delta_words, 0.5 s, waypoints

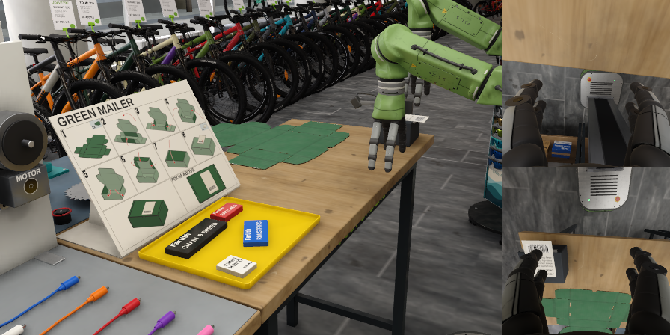R 449 327 1473, 0 100 0, -45 0 -89, 126, tips 18 -74 147, 18 74 147, -18 74 147, -18 -74 147. L 305 402 1183, 0 100 0, 45 0 89, 126, tips 18 74 147, 18 -74 147, -18 -74 147, -18 74 147. Base. Camera 1341, -1 34 94, 100 4 0

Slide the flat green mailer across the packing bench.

R away 1 L away 1 tipaway 0 B532572459
